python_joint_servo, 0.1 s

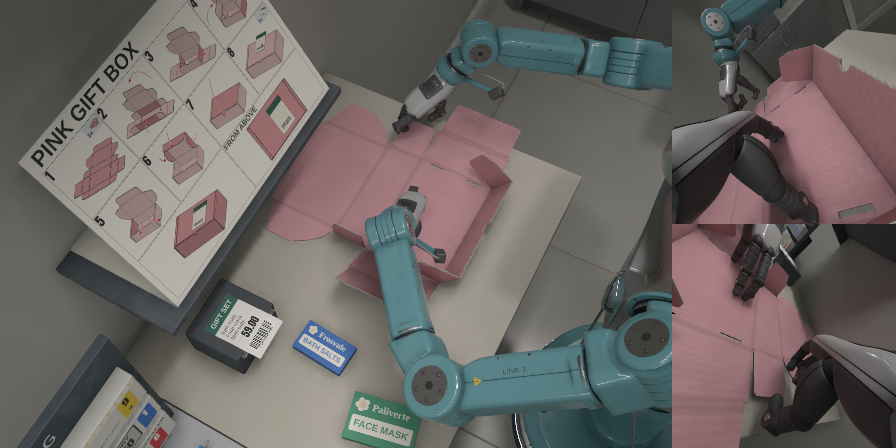R joints 52 27 -36 77 60 -61 -38, 618 -171 23, 16 -2 -99, 54 84 7, 26, tips 18 19 106, 16 77 107, 6 44 74. L joints 65 28 -70 85 77 -54 -30, 524 44 14, 2 -3 -100, -24 97 -3, 96, tips 15 13 122, 21 -105 124, 4 -108 125. Torso joints 240. Base. Camera 219 701 1377, 28 -39 -88, -87 -49 -7
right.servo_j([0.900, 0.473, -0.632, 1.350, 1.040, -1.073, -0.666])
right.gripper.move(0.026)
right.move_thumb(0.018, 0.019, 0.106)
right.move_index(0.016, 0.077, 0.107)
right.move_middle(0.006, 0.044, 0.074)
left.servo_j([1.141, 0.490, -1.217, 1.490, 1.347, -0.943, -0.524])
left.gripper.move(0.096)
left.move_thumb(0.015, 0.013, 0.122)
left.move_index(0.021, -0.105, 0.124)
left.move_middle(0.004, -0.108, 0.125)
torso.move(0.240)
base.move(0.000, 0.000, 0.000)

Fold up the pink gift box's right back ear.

right.servo_j([0.860, 0.474, -0.578, 1.277, 1.167, -1.013, -0.790])
right.gripper.move(0.028)
right.move_thumb(0.017, 0.017, 0.107)
right.move_index(0.016, 0.077, 0.108)
left.servo_j([1.136, 0.480, -1.231, 1.463, 1.343, -0.953, -0.533])
left.gripper.move(0.090)
left.move_thumb(0.015, 0.005, 0.125)
left.move_index(0.021, -0.106, 0.125)
left.move_middle(0.004, -0.096, 0.127)
